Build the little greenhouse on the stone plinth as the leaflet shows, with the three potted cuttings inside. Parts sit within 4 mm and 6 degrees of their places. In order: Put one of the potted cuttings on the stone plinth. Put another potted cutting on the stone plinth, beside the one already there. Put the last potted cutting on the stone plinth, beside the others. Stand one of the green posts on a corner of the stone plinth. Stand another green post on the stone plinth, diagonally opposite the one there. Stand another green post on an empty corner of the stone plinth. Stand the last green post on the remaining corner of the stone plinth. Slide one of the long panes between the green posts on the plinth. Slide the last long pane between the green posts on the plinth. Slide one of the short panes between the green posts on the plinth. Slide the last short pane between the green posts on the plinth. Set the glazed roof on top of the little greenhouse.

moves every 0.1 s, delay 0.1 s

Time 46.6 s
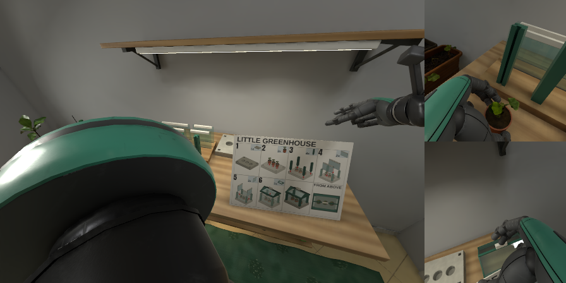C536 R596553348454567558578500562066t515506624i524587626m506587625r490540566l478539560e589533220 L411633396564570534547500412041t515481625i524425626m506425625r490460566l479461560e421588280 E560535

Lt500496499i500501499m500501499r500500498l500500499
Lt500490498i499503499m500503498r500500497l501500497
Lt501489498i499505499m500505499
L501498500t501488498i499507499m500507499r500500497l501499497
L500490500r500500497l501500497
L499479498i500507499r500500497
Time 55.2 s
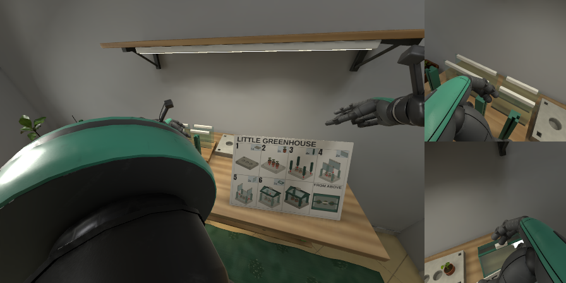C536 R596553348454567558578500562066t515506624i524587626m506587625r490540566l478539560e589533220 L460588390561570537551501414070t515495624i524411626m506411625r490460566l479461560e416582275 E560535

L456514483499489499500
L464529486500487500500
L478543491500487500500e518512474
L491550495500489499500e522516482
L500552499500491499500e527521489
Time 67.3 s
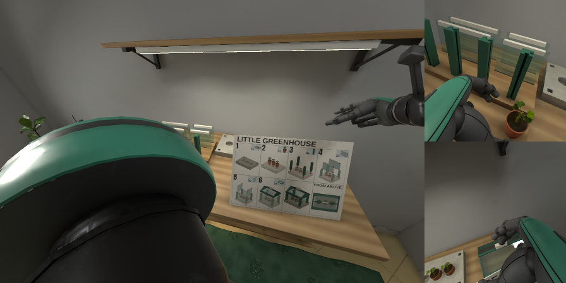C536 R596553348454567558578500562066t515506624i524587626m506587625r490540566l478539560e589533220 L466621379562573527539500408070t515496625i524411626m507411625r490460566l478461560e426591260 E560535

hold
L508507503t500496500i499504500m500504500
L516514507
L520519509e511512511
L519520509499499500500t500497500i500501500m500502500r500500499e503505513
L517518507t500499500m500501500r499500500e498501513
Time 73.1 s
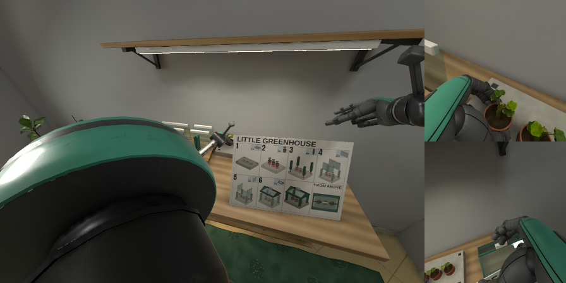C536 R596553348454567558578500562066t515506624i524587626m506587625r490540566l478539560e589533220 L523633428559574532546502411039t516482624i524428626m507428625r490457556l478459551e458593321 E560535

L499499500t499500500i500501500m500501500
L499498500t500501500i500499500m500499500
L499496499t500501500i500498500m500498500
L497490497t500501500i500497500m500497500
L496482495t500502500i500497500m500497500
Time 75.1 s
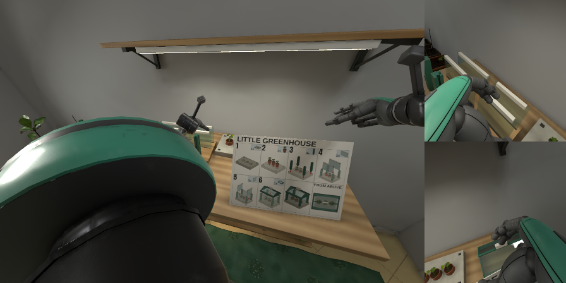C536 R596553348454567558578500562066t515506624i524587626m506587625r490540566l478539560e589533220 L479590403548568556575502433064t515493624i524414626m507413626r490460566l479461560e433595295 E560535

L445504482502487498500e493503461
L445506483502487498500e496502463
L445508484502487499500e498501465
L446509485502487499500e500501468
L447509485502487498500e502500471
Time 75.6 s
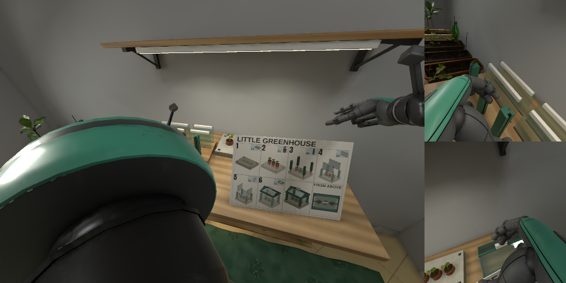C536 R596553348454567558578500562066t515506624i524587626m506587625r490540566l478539560e589533220 L449593395535564568588502452064t515493624i524414626m507413626r490460566l479461560e430596275 E560535

L447510486501487498500e503500475
L450509487501488498500e504500479
L460507489501490499500e503500485
L472506492501492499500e502500490
L486503496
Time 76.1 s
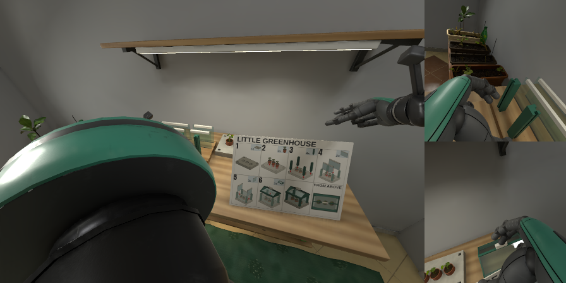C536 R596553348454567558578500562066t515506624i524587626m506587625r490540566l478539560e589533220 L426597390524562575595500470064t515493624i524414626m507413626r490460566l479461560e432596265 E560535

hold
hold
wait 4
L500500501
hold
hold
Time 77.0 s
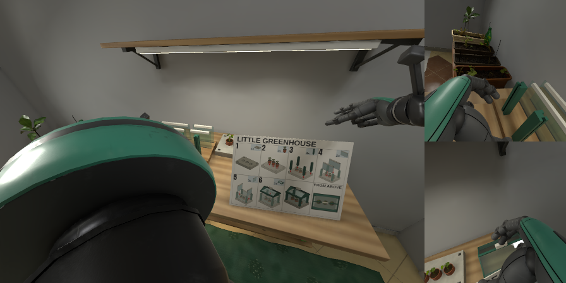C536 R596553348454567558578500562066t515506624i524587626m506587625r490540566l478539560e589533220 L425598389523562575596500471064t515493624i524414626m507413626r490460566l479461560e432596265 E560535

hold
B500503500
B499511500
B498522500
L498502503 B497532499
B496539499
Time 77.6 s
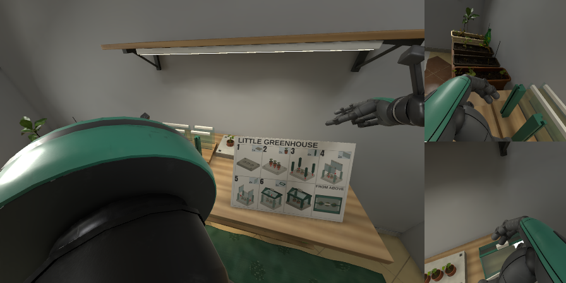C536 R596553348454567558578500562066t515506624i524587626m506587625r490540566l478539560e587533223 L425597390523561576596500471064t515493624i524414626m507413626r490460566l479461560e429596268 E560535

B496541500
B496539500
B497533500
B498524499
B499512500
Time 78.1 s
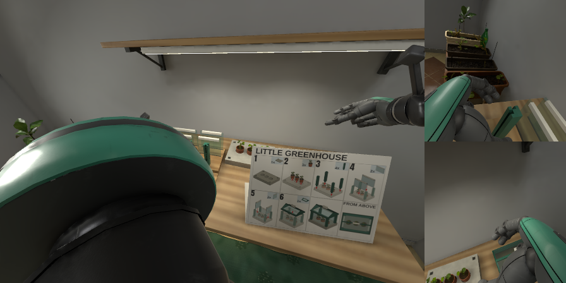C537 R596553348454568558578500562066t515506624i524587626m506587625r490540566l478539560e589533220 L425598389523562575596499471064t515493624i524414626m507413626r490460566l479461560e432596265 E560535

hold
hold
hold
hold
hold
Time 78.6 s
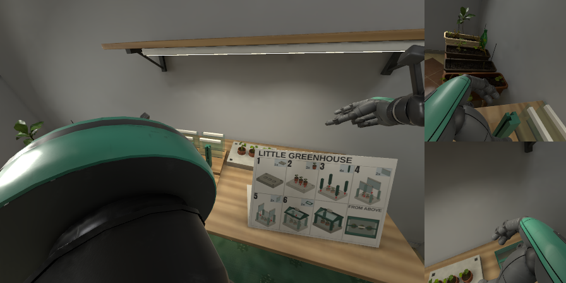C536 R596553348454567558578500562066t515506624i524587626m506587625r490540566l478539560e589533221 L425597390523562575596500471064t515493624i524414626m507413626r490460566l479461560e431596266 E560535

hold
R500500500
hold
hold
hold
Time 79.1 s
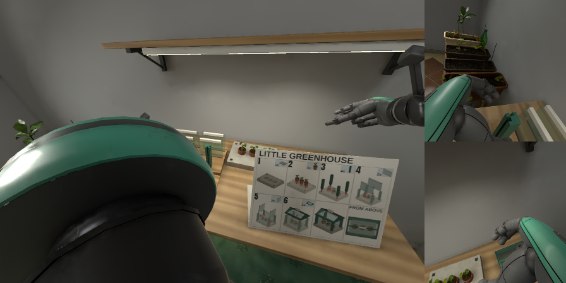C536 R596553348454567558578500562066t515506624i524587626m506587625r490540566l478539560e589533220 L425597390523562575596500471064t515493624i524414626m507413626r490460566l479461560e431596265 E560535

Rt500504500i500498500m500497500 L501507507t500497500i500502500m500503500
Rt500509500i500492500m500491500 L502514514t500491500i500508500m500509500
Rt500512500i500489500m500488500 L504517517t500489500i500511500m500512500
Rt500511500i500489500m500488500 L505517518t500497500i500501500m500502499
Rt500503500i500498500m500498500 L505515516t500492499i499503499m499503499r500499498l500499498
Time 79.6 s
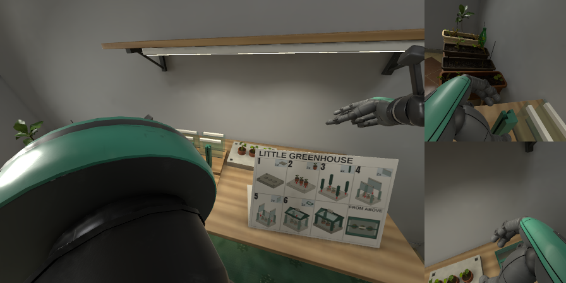C536 R596553348454567558578500562048t515516624i524579626m506578625r490540566l478539560e589533220 L426603395523562575596500471046t515484624i524423626m507423626r490460566l479461560e434598271 E560535

Rt501517497i499492499m500492498r500500498l500501498 L504512513t500498500i500503500m500503500r500499500l500499500
Rt500501500i500497500m500498500r500499500l501500500 L502506507t500499500i500503500m500502500r500500501
Rt500507499i500494499m500494499r500500499l501500500 Lt501495499i500505499m500505499r500500499l500500499
Rt499495501i501500500m500501501r500500501 Lt500499500i500501500m500501500r500501500l500501500
Lt500495500i500503500m500503500r500500499l500501499
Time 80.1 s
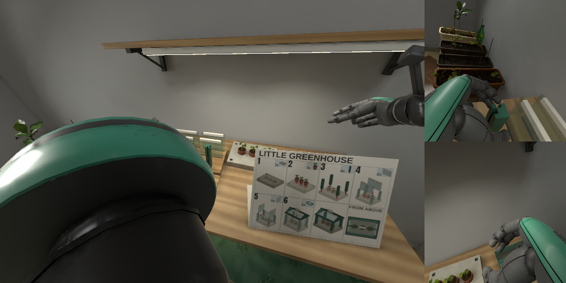C536 R596553348454567558578500562031t515525624i523571625m506570625r490540565l479539559e589533220 L427607400523562575596500471038t515479624i524426625m506426625r490460565l479460559e435599274 E560535

Lt500502501i500499501m500499501r500500501l500500501
hold
Lt500497500i500505500m500505500
Lt500490500i500511500m500511500
Lt500488500i500513500m500512500
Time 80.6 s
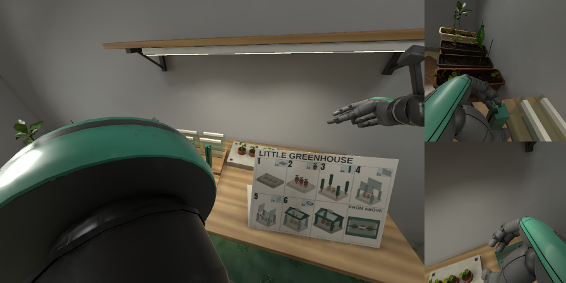C536 R596553348454567558578500562035t515522624i524572625m506572625r490540566l479539559e589533220 L427607400523562575596500471029t515476624i524431626m506431625r490460566l478461559e435599274 E560535

L500500500t500498500i500502500m500501500
Lt500494498i500503498m500502498r500500499l501500499
Lt501488496i499504498m500504497r500500497l501500497
Lt501486496i499507498m499507498
Lr500500497
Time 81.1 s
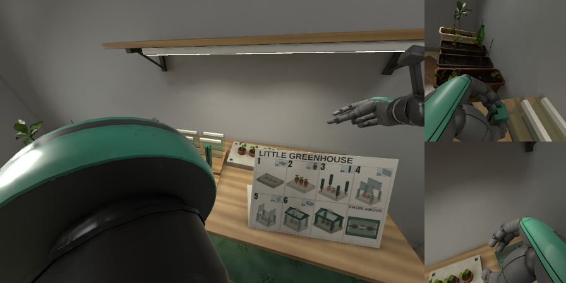C536 R596553348454567558578500562035t515522624i524572625m506572625r490540566l479539559e589533220 L427607400523562575596500471020t515470624i524435625m507435625r490460564l479461557e436599274 E560535

L500495500i499507498r500500497l500500498e496498501
L500486499l500500498e494496502
L500476499r500500497l500499498e493495505
L500469500r500500497l501499498e491495508
L499461500e489493512
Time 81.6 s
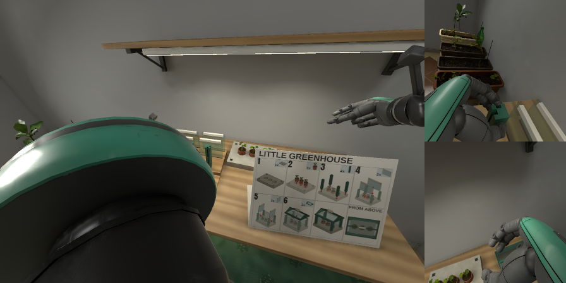C536 R596553348454567558578500562035t515522624i524572625m506572625r490540566l479539559e589533220 L427599400523562575596500471019t515470624i524436625m506436625r490460560l479460554e433598276 E560535

L499453500r500499497l500499498e487491517
L499445500e486489522
L499444499e486488526
L500443500m500506497r499499499l500499498e487486529
L500444500e488483532
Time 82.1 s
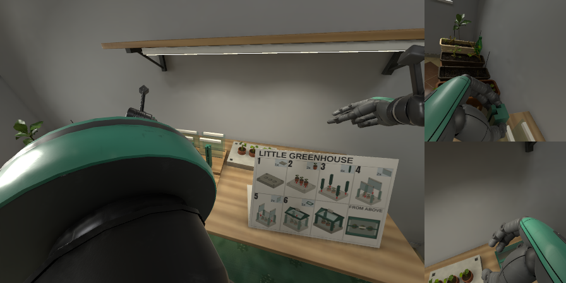C536 R596553348454567558578500562035t515522624i524572625m506572625r490540566l479539559e589533220 L427571399523562575596500471019t515470624i524436625m506436625r490459557l479458552e426591288 E560535

L508449499500502500500e491484529
L521460496500507500500m500506498r500498499e495487523
L535476494501511501500e499494512
L545496493501515501500e502502501
L551508492500517500500e504506494
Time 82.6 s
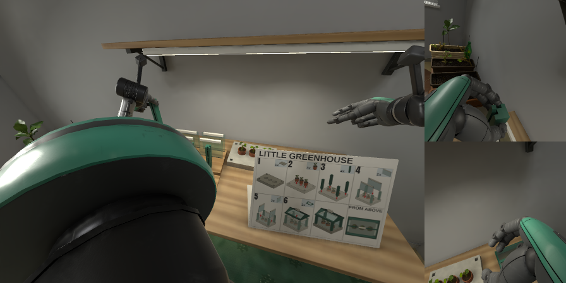C536 R596553348454567558578500562035t515522624i524572625m506572625r490540566l479539559e589533220 L441555397533562571591501458019t515470624i524436625m506436625r490457556l478458550e424587297 E560535

L552512492500518499500e504507492
L552511494500518500500e504505496
L552512497500518500500e503503500
L553512499500518500500e503501504
L553512500500518500500e503500506
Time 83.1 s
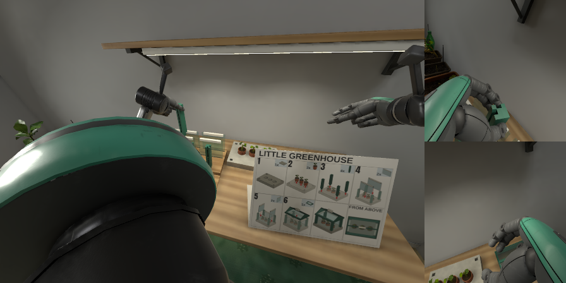C536 R596553348454567558578500562035t515522624i524572625m506572625r490540566l479539559e589533220 L470561394554562557572500431019t515470624i524436625m506436625r490457556l478458550e425589296 E560535

L553511498500518500500e503500508
L553511495500517499500e503499508
L552512492500517499500e503499508
L552511489500517500500e503498510
L552511487500517500500e503498511
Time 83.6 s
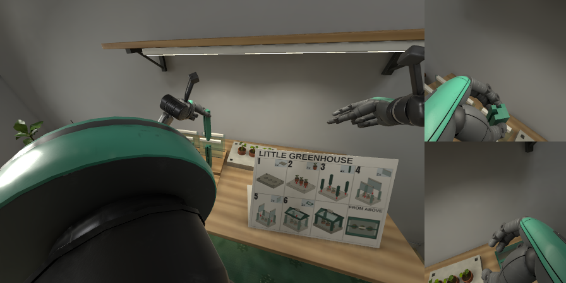C536 R596553348454567558578500562035t515522624i524572625m506572625r490540566l479539559e589533220 L498568390569562538548500412019t515470624i524436625m506436625r490457556l478458550e427588301 E560535

L551511485500517500500e503498511
L551511486500517500500e504496514
L552511489500517500500e506495520
L553511492500517500500e509493524
L553511493500517500500e511492527
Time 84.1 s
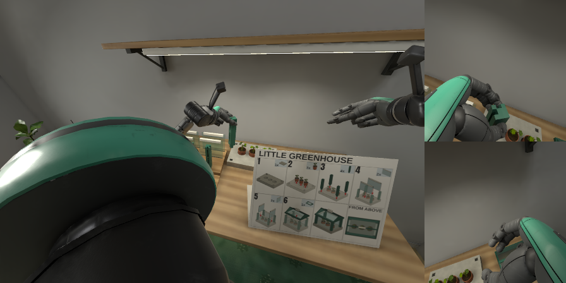C536 R596553348454567558578500562035t515522624i524572625m506572625r490540566l479539559e589533220 L526574382577562515519500402019t515470624i524436625m506436625r490457556l478458550e430586310 E560535

L553511494500517500500e512489528
L553512494500518500500e515488530
L553511494500518499500e517485531
L554511494500517500500
L554511494500517500500
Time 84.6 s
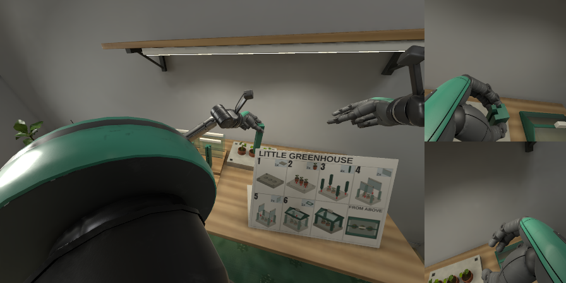C536 R596553348454567558578500562035t515522624i524572625m506572625r490540566l479539559e589533220 L555581377578562489487499401019t515470624i524436625m506436625r490457556l478458550e439579326 E560535

L553512494501517500500
L543521495501514500500
L527534498500508499500
L512539499500503499500
L503533500500501500500
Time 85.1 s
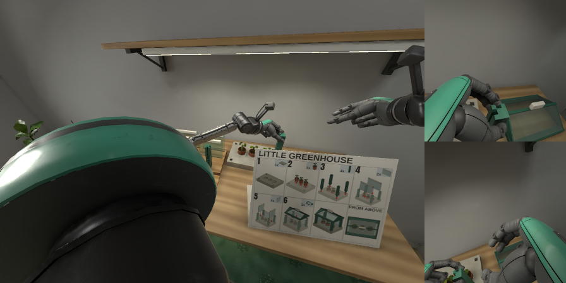C536 R596553348454567558578500562035t515522624i524572625m506572625r490540566l479539559e589533220 L573595373574562474467500406019t515470624i524436625m506436625r490457556l478458550e450578333 E560535

L500521500
L500510500
hold
hold
hold
hold
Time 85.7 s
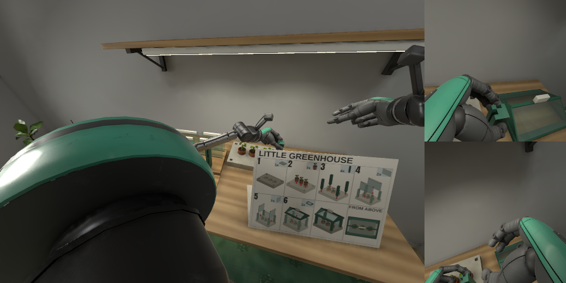C536 R596553348454567558578500562035t515522624i524572625m506572625r490540566l479539559e589533220 L573600374574562474467500406019t515470624i524436625m506436625r490457556l478458550e451580331 E560535

hold
L499498500
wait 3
L501500500
L503501501499501499500
L503503501
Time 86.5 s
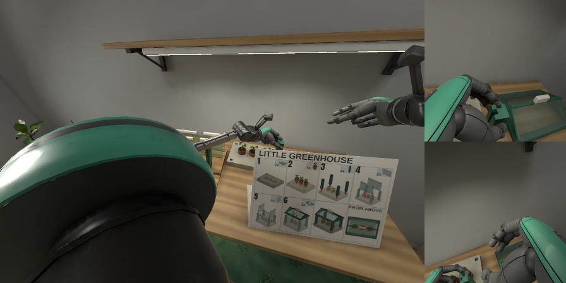C536 R596553348454567558578500562035t515522624i524572625m506572625r490540566l479539559e589533220 L574600374574562474467500406019t515470624i524436625m506436625r490457556l478458550e451580332 E560535

L501504501
L500505500
L500505499
L500505499
L500505500
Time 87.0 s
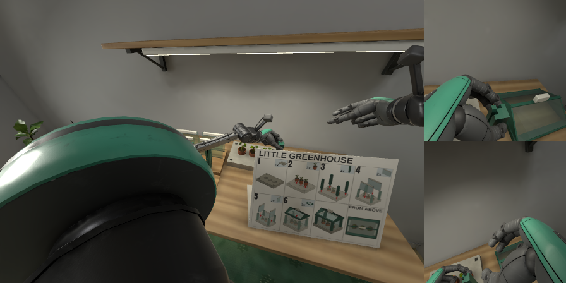C536 R596553348454567558578500562035t515522624i524572625m506572625r490540566l479539559e589533220 L574603374574561473466499406019t515470624i524436625m506436625r490457556l478458550e452581331 E560535

L500505500
L500504500
L500504499
L500504499
L499505500
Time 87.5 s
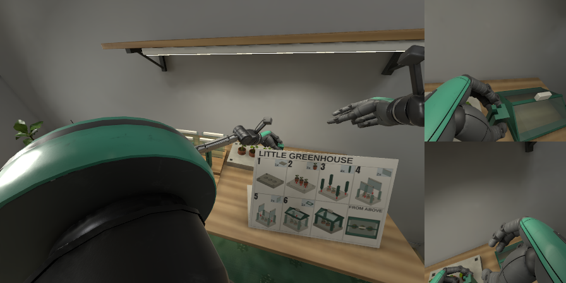C536 R596553348454567558578500562035t515522624i524572625m506572625r490540566l479539559e589533220 L574605374574561473466499406019t515470624i524436625m506436625r490457556l478458550e452582330 E560535

L499505500
L500504500
hold
hold
hold
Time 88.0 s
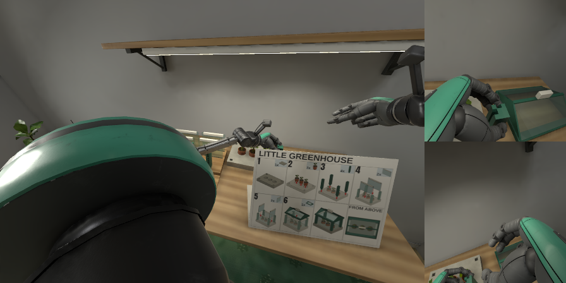C536 R596553348454567558578500562035t515522624i524572625m506572625r490540566l479539559e589533220 L574607374574561473466499406019t515470624i524436625m506436625r490457556l478458550e452582330 E560535

L499500500t501494499i500503500m500503499
Lt500501500i500501500m500501500
L499499500i500499500m500499500
L497497501t500501500i500498500m500498500
L490490503t500501500i500497500m500497500
L482484506t500502500i500497500m500497500e482483506
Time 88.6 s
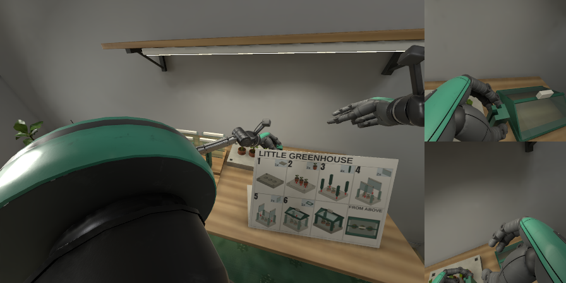C536 R596553348454567558578500562035t515522624i524572625m506572625r490540566l479539559e589533220 L572605375574561473466499406024t515473624i524434625m506434625r490457556l478458550e450581330 E560535

L471482506499496500500t500508500i500492500m500492500r500502504l500502503
L463483504499492501500t500512500i500488500m500488500l500501503
L457488501499487501500r500502507l501502506
L453492499499483501500r500500504l500501503
L450494498499481501500t500503500r500500504
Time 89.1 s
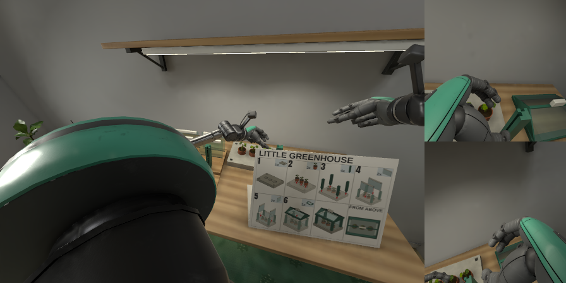C536 R596553348454567558578500562035t515522624i524572625m506572625r490540566l479539559e589533220 L553598377577562485483498401048t515484624i524421625m506421625r490459562l479460556e435579323 E560535

L449494499499481502500r500500502l500500502
L449495499499481502500r500500502
L450495499499480502500r500500502
L450495499499480502500l500500502e487509462
L450495500499481502500r500501501e488505465
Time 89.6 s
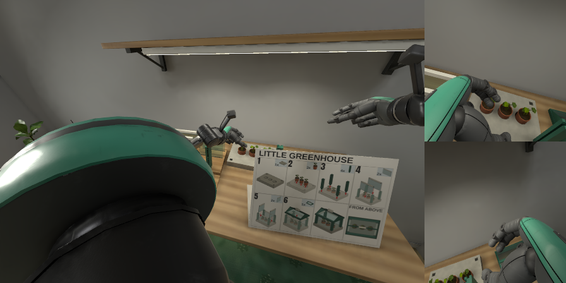C536 R596553348454567558578500562035t515522624i524572625m506572625r490540566l479539559e589533220 L526595378575565511518496402050t515486624i524421625m506421625r490459565l478460558e426586302 E560535

L451495503499481501500e491503470
L452495508499480501500
L452495513499480502500l501501501
L452495516499480502500
L450496514499480502500e499502488
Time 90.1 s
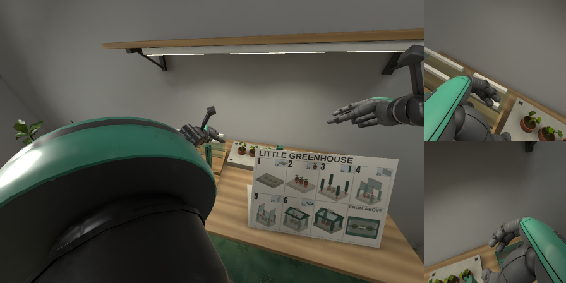C536 R596553348454567558578500562035t515522624i524572625m506572625r490540566l479539559e589533220 L500592384565567535550496414050t515486624i524421625m506421625r490460566l479461560e423589290 E560535

L449495512499480502500e498501489
L449495509499481502500e499501489
L449495506499481501500e501502488
L448495503499480501500e500501489
L449496500499480502500e500501490
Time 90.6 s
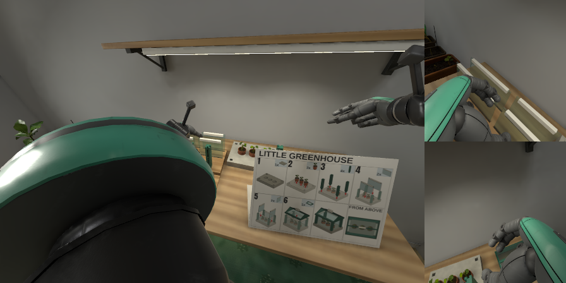C536 R596553348454567558578500562035t515522624i524572625m506572625r490540566l479539559e589533220 L473589389548569554577497436050t515486624i524421625m506421625r490460566l479461560e422589284 E560535

L451500496499481502500e501502488
L453505492499481502500e502503484
L457512488499481502500e503503481
L464518486499482502500e505504480
L478521488499487501500e506504484
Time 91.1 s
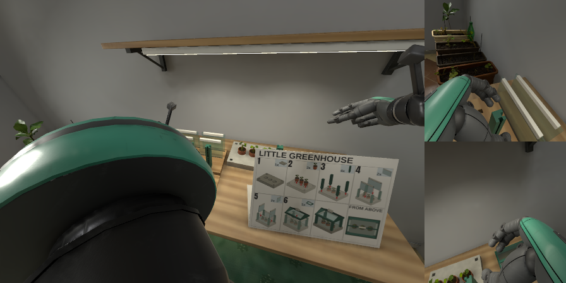C536 R596553348454567558578500562035t515522624i524572625m506572625r490540566l479539559e589533220 L448593385525572565594499465050t515486624i524421625m506421625r490460566l479461560e423590275 E560535

L492519493500493501500e505504490
L499512498500497501500e503502496
hold
hold
hold
